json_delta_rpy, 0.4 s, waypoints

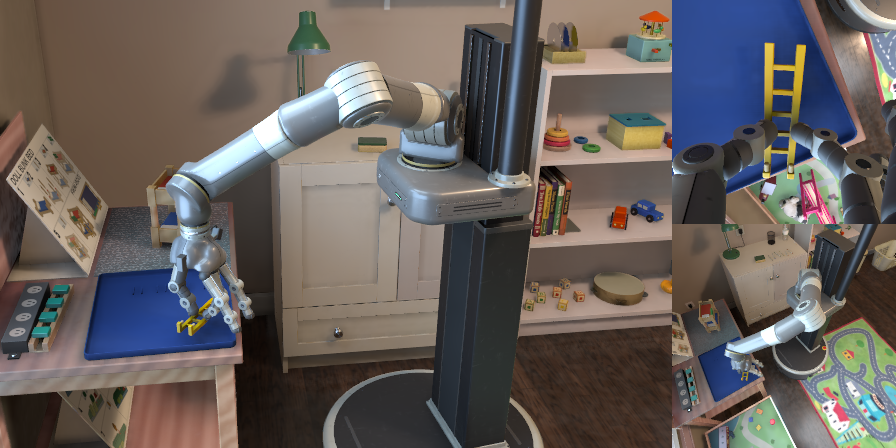R 608 96 60, 1 0 -100, -78 62 -1, 12, tips 0 -19 176, 30 100 174, 0 17 179, -30 102 173. Base. Camera 736 1561 933, -25 -87 -42, -96 28 1

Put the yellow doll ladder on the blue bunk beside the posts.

{"arm": {"position": {"x": -5.7, "y": -9.9, "z": 1.6}, "rotation": {"roll": 1.0, "pitch": 0.6, "yaw": 13.8}, "grip": 0.00, "thumb": {"thumb_x": 0.0, "thumb_y": 6.1, "thumb_z": -2.5}, "index": {"index_x": 0.0, "index_y": -4.3, "index_z": 1.5}, "middle": {"middle_x": 0.0, "middle_y": -10.4, "middle_z": -4.2}, "ring": {"ring_x": 0.0, "ring_y": -1.1, "ring_z": 0.7}}}
